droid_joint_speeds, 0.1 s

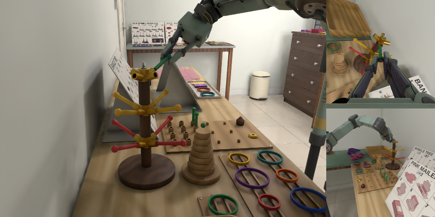R joints -4 119 84 112 113 109 -144, 662 -333 291, 83 12 -54, 42 -77 47, 14. Torso joints 613. Base. Camera 1105 224 399, -57 -75 -34, -80 60 0

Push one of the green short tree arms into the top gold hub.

[-0.02, -0.03, 0.02, -0.01, 0.07, -0.06, -0.04, 1.00, 0.000, 0.000, 0.000, 0.00]
